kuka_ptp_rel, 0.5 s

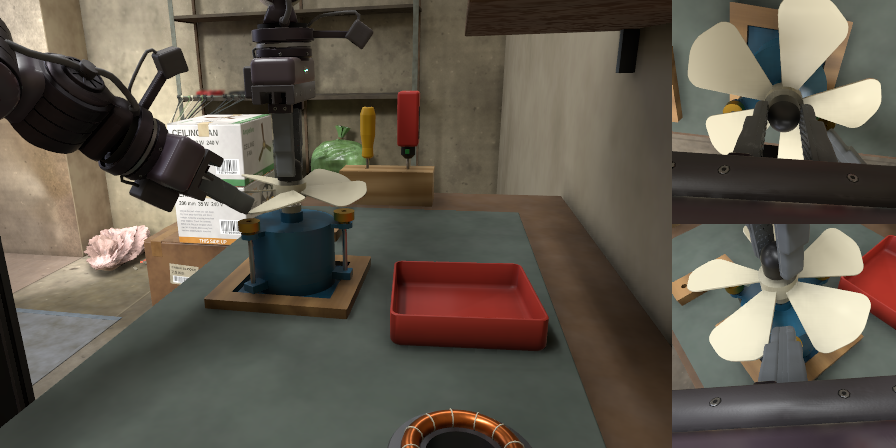R joints 52 57 -109 111 10 -11 54, 418 -57 986, 47 67 -57, 82 -58 0, 0. L joints 79 12 -99 81 -77 -10 163, 460 4 1019, 0 0 -100, 5 -100 0, 28. Torso joints 931. Base. Camera 656 -604 1131, -22 93 -29, 98 22 -3

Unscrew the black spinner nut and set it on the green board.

R: PTP_REL {A1 -0.05, A2 0.03, A3 -0.04, A4 0.08, A5 0.10, A6 -0.05, A7 -0.10}
R: GRIP(0.4)
L: PTP_REL {A1 0.47, A2 0.20, A3 0.48, A4 0.87, A5 -0.73, A6 0.16, A7 0.67}
L: GRIP(0.0)
